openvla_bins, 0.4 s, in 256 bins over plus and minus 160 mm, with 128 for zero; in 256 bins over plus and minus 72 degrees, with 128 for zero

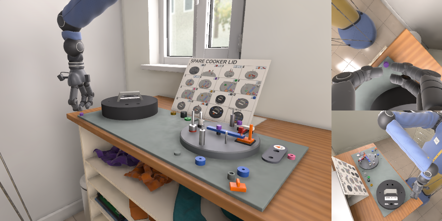R -370 -6 908, 1 95 30, 10 -30 95, 15, tips 0 -20 159, 15 18 160, -15 18 160. Base. Camera 278, -1 -96 -27

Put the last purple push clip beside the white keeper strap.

129 146 134 128 128 128 36 128 125 128 128 131 128 128 130 128 128 128 128
